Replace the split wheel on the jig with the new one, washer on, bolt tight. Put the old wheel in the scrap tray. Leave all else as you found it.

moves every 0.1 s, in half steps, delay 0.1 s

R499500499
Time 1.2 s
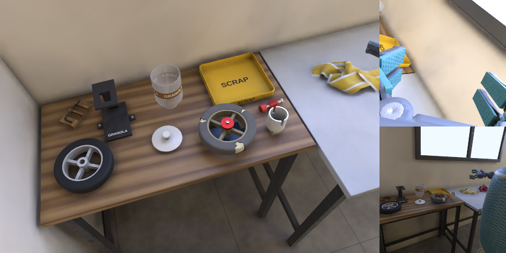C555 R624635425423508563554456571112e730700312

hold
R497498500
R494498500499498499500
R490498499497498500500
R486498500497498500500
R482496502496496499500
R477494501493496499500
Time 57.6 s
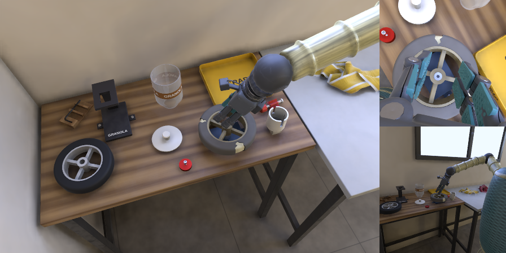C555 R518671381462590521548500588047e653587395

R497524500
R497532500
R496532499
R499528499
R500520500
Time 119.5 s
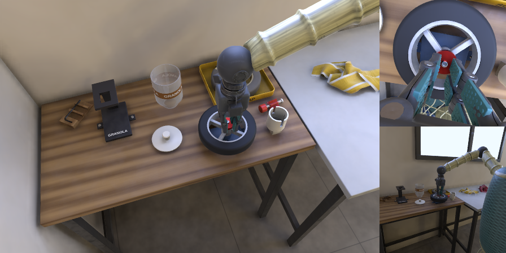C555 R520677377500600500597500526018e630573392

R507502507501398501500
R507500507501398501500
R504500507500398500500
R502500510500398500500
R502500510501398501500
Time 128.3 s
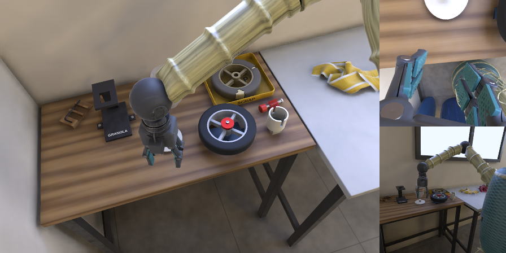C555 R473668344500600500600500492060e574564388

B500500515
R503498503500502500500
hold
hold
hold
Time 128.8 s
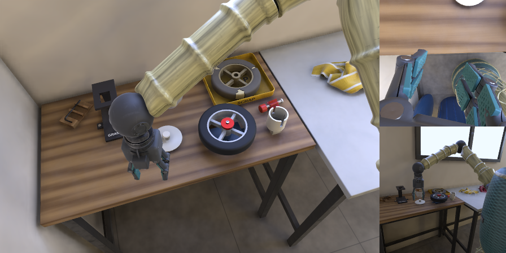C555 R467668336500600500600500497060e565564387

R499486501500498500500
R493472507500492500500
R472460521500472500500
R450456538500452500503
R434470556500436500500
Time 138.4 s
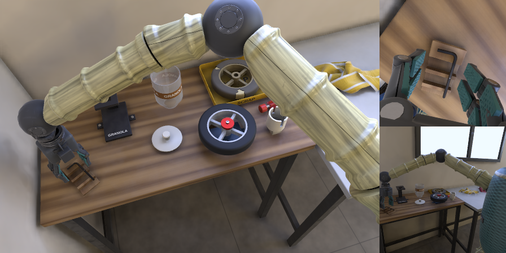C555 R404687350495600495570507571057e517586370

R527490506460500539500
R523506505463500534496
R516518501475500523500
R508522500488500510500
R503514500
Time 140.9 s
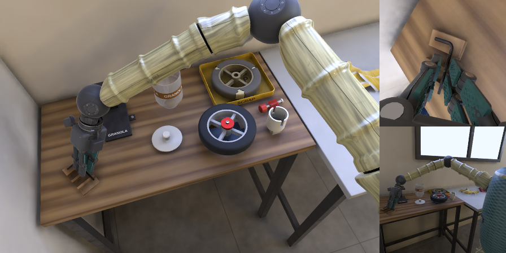C555 R410692351466587464559550563016e540600394

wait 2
R501498499
R501496499
hold
R500496497500502500500
R500502497
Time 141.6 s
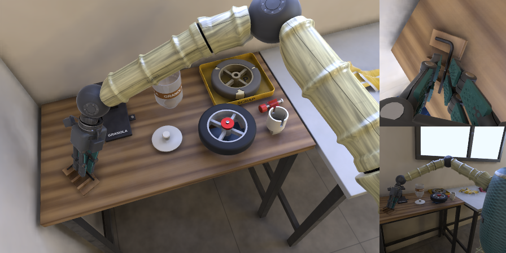C555 R411691351466587464559550563016e541599394

R501508499
R501512499
R500512500
hold
R499502499
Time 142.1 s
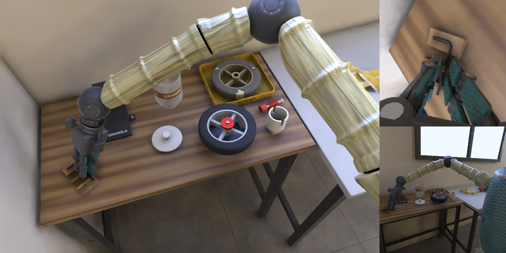C555 R411693351465587464560550562016e540600394

hold
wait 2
R501498499
R501498499500500500484
hold
hold
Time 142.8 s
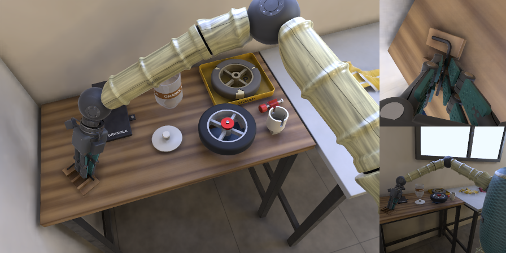C555 R411694351465587464560550562006e540600394

hold
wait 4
R501500501
hold
hold
hold
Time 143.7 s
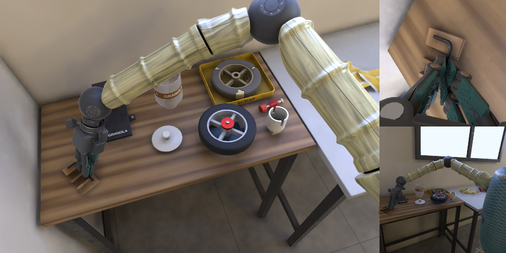C555 R411694351465586464560550562005e540600394

R501488499
R506472500503496503500
R527456509507482513500
R553452517512464522500
R574456529518450531500
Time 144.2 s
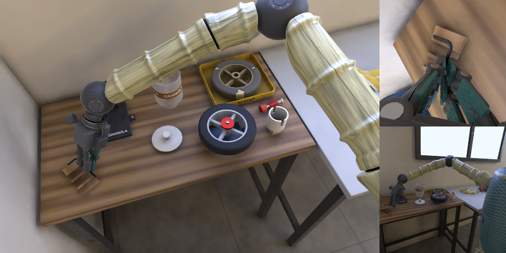C555 R415687352463586464551551570005e545598395

R589466534521442536500
R592474534524440539500
R592478534525440540500
R593478533527442542500
R594478534528442543500
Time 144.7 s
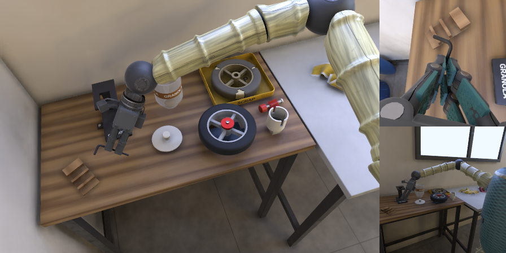C555 R439679361454579460488539591005e576607409

R593480535531444543500
R592480534531444543500
R592480534532446544500
R593480533535448544500
R594478534537448546500
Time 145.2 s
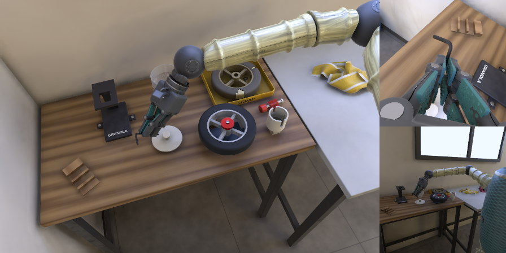C555 R464673371445571456435496576005e611622413

R592478534537450546500
R592480534538452544500
R592478534540452545500
R592478534541454547500
R592480534541456547500
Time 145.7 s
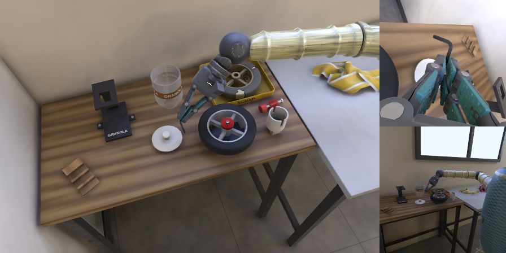C555 R490668380437561453423443529005e643636407

R592482534541458547500
R590486533541460547500
R577498529538466541500
R562508522531474532500
R536514514519484518500
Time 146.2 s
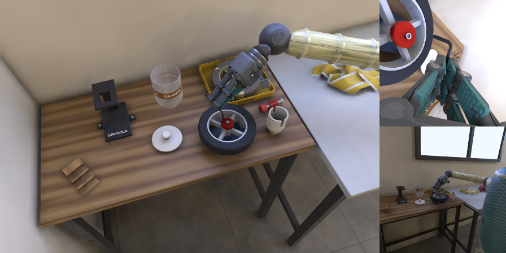C555 R513665388430552450452415478005e668652394

R514516505509492508500
R503510500
hold
hold
hold
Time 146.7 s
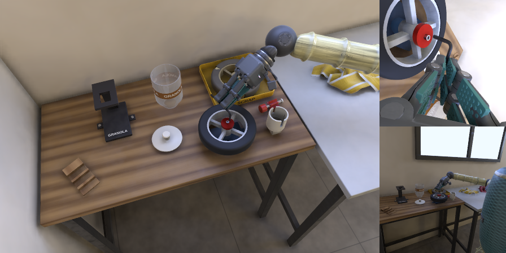C555 R516668390430550449459414470005e672656391

hold
hold
R497502500
R496504502
R493506502
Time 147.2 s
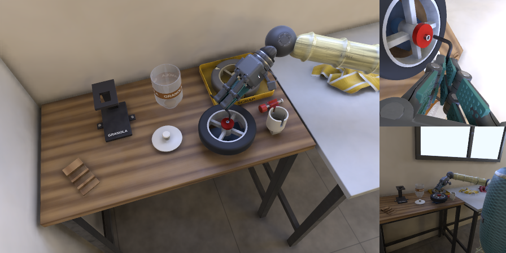C555 R516668390430550449459414471005e672656391

R492506500
R493506502
R497506500
R499508499
R499508499
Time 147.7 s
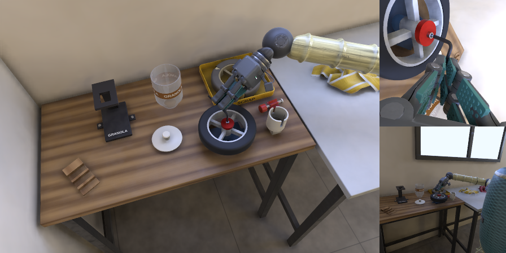C555 R515670390430550449459414471005e671656392

R500508500
R500508500
R501510499
R500500500500500500500
R499500499
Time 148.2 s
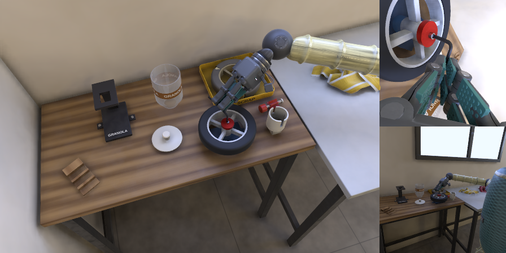C555 R515671391430549449459413472005e671656392

hold
R500500497503500500500
hold
hold
hold
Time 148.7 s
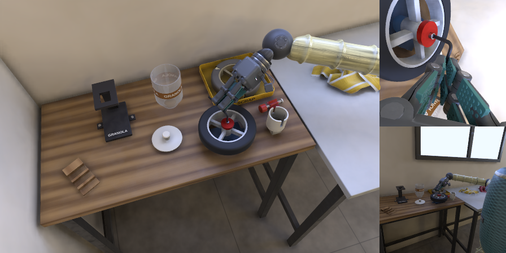C555 R515671391430550449459413472005e671656392

hold
R500498500
R500500500
R500504500
R501508499
R500510497503500500500
R500500500500500500500
R499500499501500499500
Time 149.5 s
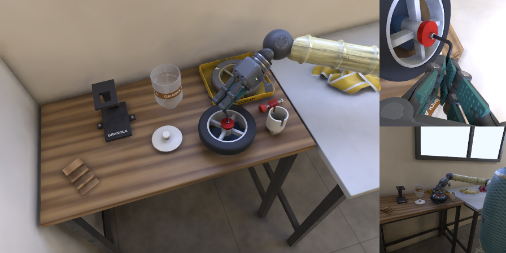C555 R515671391429549449460413472005e671656391

hold
hold
R500500497501500501500
hold
R499498499
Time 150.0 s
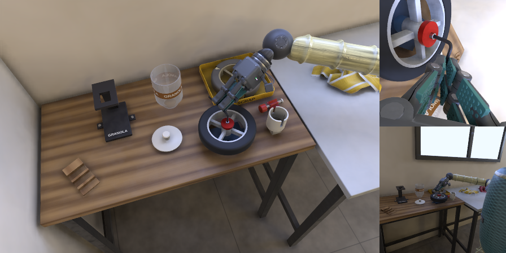C555 R515671391430550449459413471005e671656391

hold
R499496499
R500498497
R500502497
R499506499
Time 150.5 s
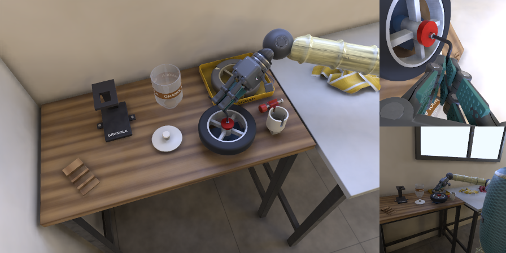C555 R515671391430550449460413471005e671656391

R499508499
R499510499503498500500
hold
R499500499501500499500
hold
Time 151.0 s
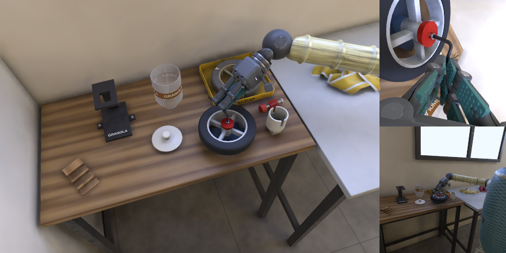C555 R515671391430549448460413472005e671656392

R499500499503500500500
R500500497
hold
hold
R499500499503498500500
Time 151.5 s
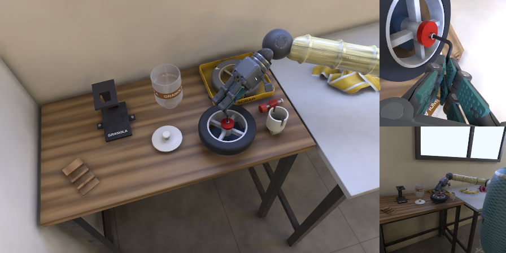C555 R515671391430550449459413472005e671656392

R497500497503494500500
R497500497501490501500
R494500497501490501500
R494498497501490501500
R494498497501490499500
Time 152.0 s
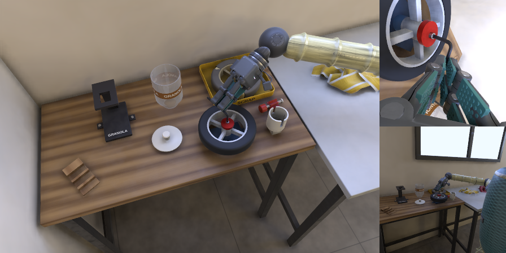C555 R514671390433550444462413468005e669655393

R494500497501490499500
R497502497
R500506497
R501510499
R501512499
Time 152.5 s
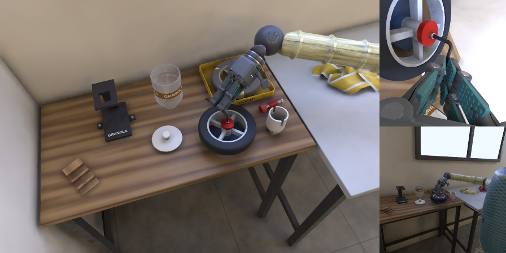C555 R513671390437550441463413466005e666653395

R499500499500500500500
R499498499503500500500
hold
R500500497
hold
hold
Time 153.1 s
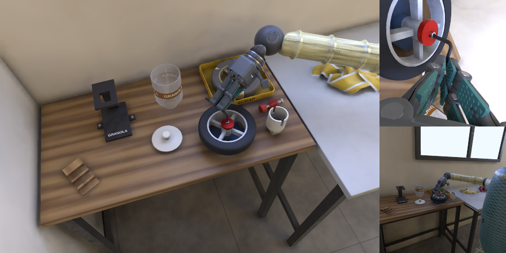C555 R513671390437550441463413466005e666654395

hold
R501500499500504500500
R504500498500510500500
R506498500501514501500
R506498500501514501500
R504498501500512500500
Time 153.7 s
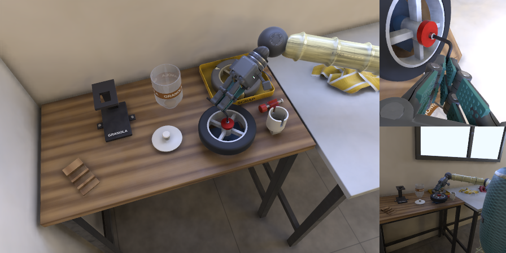C555 R514671390433550445461413468005e669656393

R506500500500512500500
R506500500500512500500
R506498500500512500500
R504498501500512500500
R504500501500512500500
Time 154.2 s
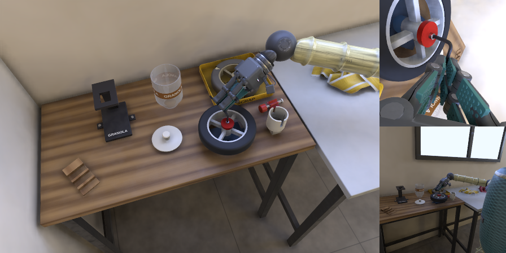C555 R515671391427550453458413473005e673658390

R503502500500508500500
R501504499
R499508499
R499510499
hold
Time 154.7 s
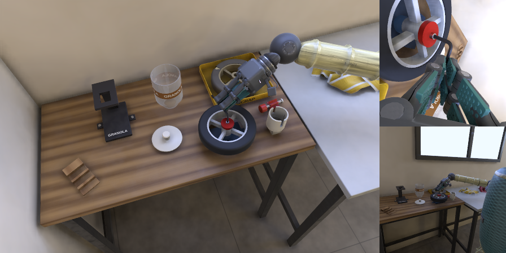C555 R516671391424549457457413477005e676659388

R499500499500500500500
R499500499503500500500
hold
hold
hold
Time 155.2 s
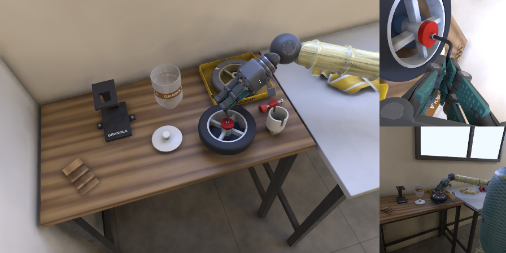C555 R516671391424549458457413477005e676660388

hold
R499500499
R497500497503496500500
R497498497503492500500
R496498499501490499500
R496498499500490500500
R496496499500490500500
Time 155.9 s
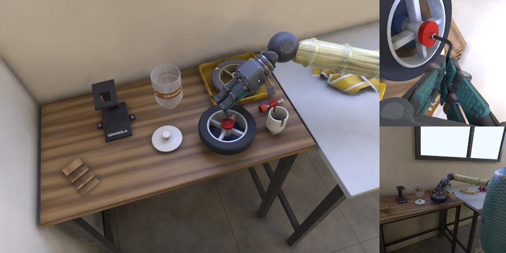C555 R516671391426550454457413474005e674659389

R494496497500490500500
R497500497
R499506499500496500500
R501508499
R500508500
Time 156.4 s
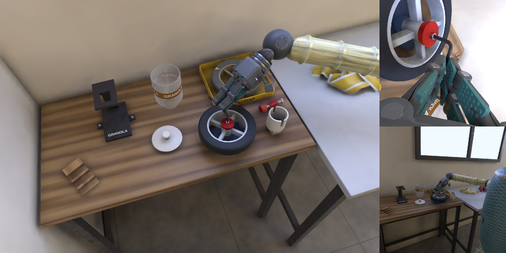C555 R515671391430550449460413471005e671658391

hold
hold
R500500500500500500500
hold
hold
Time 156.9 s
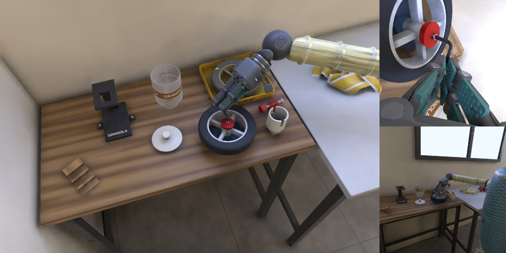C555 R515672391430549448460413472005e671658391

hold
R499500499500500500500
hold
hold
hold
R501498499500500500510
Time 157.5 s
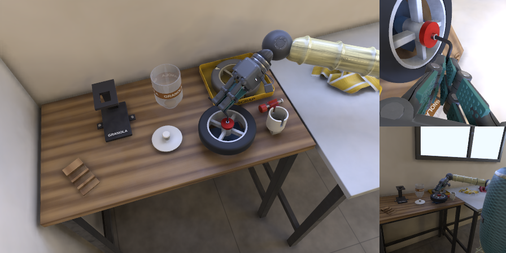C555 R515672391430549448460413472005e671658391

R500498500500500500509
hold
R500500497
R500500497501500499500
R496502499507500493500
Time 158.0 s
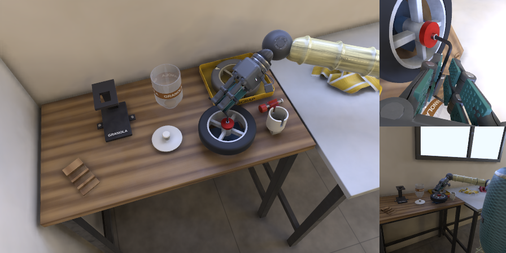C555 R515672391430549448460413472015e671658391

R493504499511500483503
R489504500513498466500
R484502502518496451500
R482502502528496444500
R482500502536494441505
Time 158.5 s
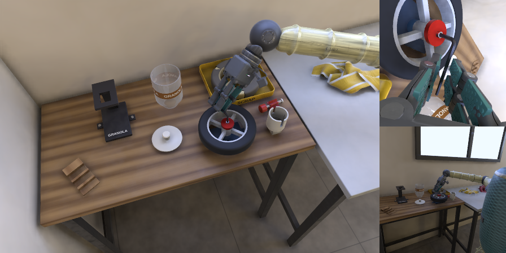C555 R513673392449573455438432461018e662649398

R486500503541494442500
R486500503542494444500
R489500503535494451500
R492500503530496459500
R496502504522496471500
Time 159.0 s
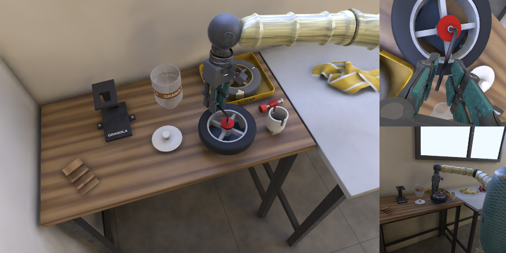C555 R509674394494598484419485443023e634630410

R499502504514498483503
R500502503505500491500
hold
R500498497
hold
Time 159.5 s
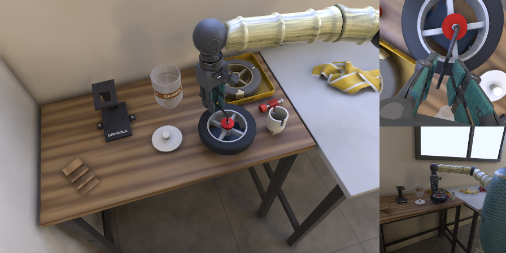C555 R509674395505600492419500442026e625625411

hold
hold
R500498500501500499474
hold
R501500499
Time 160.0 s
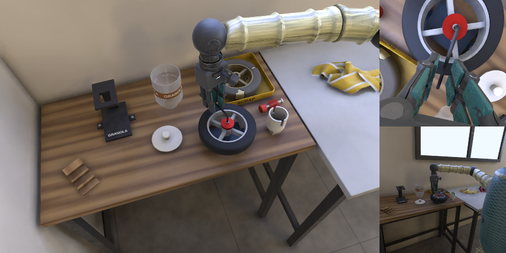C555 R509674395506600493419500442014e625625411

hold
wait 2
R500502497500498500500
hold
hold
R503496497509500505500
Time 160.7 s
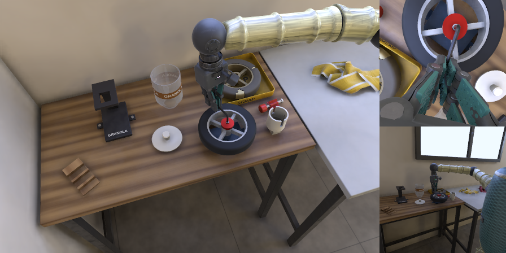C555 R509674395506600492419500441003e625625411

R507494496516504512500
R516496501513522510500
R524502509504542501500
R531504510501554499500
R536504509501560499500
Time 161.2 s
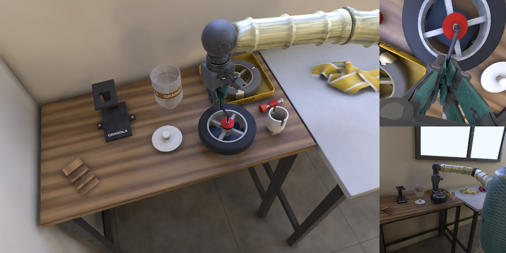C555 R512672396500600500410500456003e630627410

R537502505501562499500
R538504500501562499500
R537502496501562499500
R538502492500564497500
R536502488500564497500
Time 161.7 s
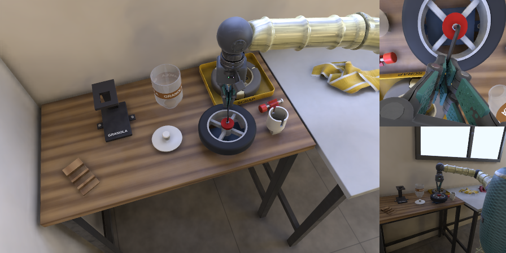C555 R521672397499600500401499512003e640633408

R535502483500562497500
R533502479499562499500
R532502478499564499500
R529502472499564499500
R526502469498564496500
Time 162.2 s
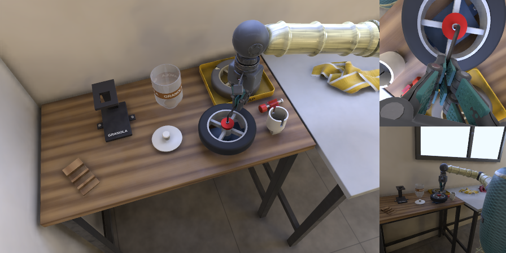C555 R530673393499600501424499565003e648638405

R523502467498564496500
R519502465497566497500
R514502461499566499500
R510502460499566499500
R504502460497566497500
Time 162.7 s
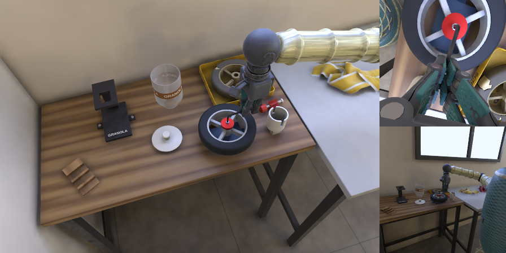C555 R535673385499600501472499596004e651641404

R502502460497568497500
R496502461497568497500
R493502461497568497500
R487502461497568497500
R483502462499570499500
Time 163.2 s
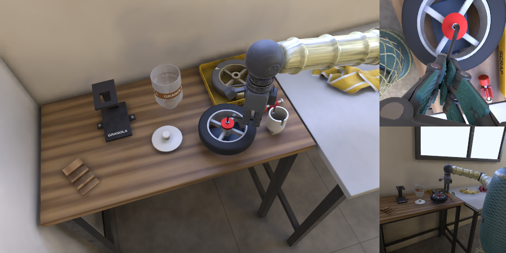C555 R535673375500600501529499596004e649639405

R478502465497570500500
R475502468496570499500
R469502471497572500500
R467502474499572499500
R464502480497572500500
